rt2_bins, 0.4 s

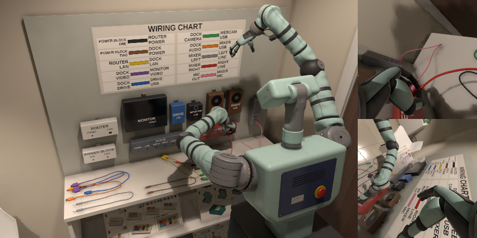R 535 -82 606, 44 -29 -85, 27 94 -18, 81, tips 13 -10 103, 18 89 104, 3 90 105. L 581 -83 125, 28 0 -96, -6 100 -1, 0, tips 15 -31 90, 17 -47 91, 5 -38 52. Base. Camera -502 631 921, 82 -31 -48, -35 -93 1

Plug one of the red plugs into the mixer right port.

0 128 128 128 128 128 128 0 128 128 128 128 128 128 128 128 128 128 128 128 128 128 128 254 128 128 128 128 128 128 128 128 128 128 128 128
